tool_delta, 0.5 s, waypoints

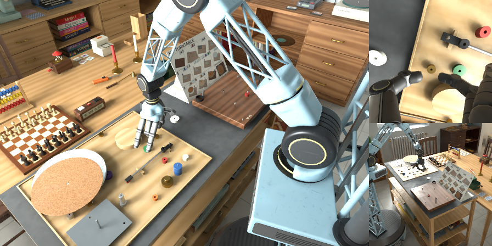R -141 836 871, 0 100 1, -40 1 -92, 33, tips 0 -30 158, 30 125 157, 0 27 160, -30 124 157. Base. Camera 1709, -1 67 74, 100 1 0

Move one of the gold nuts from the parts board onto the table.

R498503531500500500501t500500500i500500500m500500500r500500500 B500500500
